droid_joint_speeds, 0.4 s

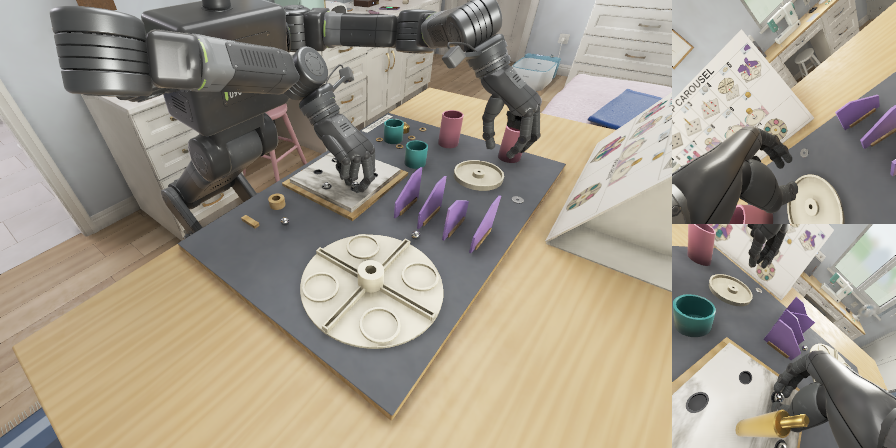R joints 117 28 -111 119 -117 72 -82, 467 -31 930, 0 0 -100, 100 0 0, 12, tips 15 32 125, 24 59 126, 6 59 126, -10 43 56, -22 41 51. L joints 96 24 -74 71 57 -79 44, 671 162 989, 0 1 -100, -100 0 0, 26, tips 15 -26 124, 24 -67 125, 7 -67 125, -10 -40 66, -21 -39 59. Torso joints 230. Base. Camera 841 -497 1341, -51 55 -66, 76 65 -5

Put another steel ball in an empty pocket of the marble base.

[0.08, 0.05, 0.11, -0.41, 0.28, -0.08, -0.52, 0.68, 0.000, -0.019, 0.000, 0.000, 0.023, 0.000, 0.000, 0.022, 0.000, 0.000, -0.005, 0.015, 0.002, -0.005, 0.013, 0.00, 0.00, 0.00, 0.00, 0.00, 0.00, 0.00, 0.73, 0.000, 0.000, 0.000, 0.000, 0.000, 0.000, 0.000, 0.000, 0.000, 0.000, 0.000, 0.000, 0.000, 0.000, 0.000, 0.000, 0.000, 0.000, 0.000]
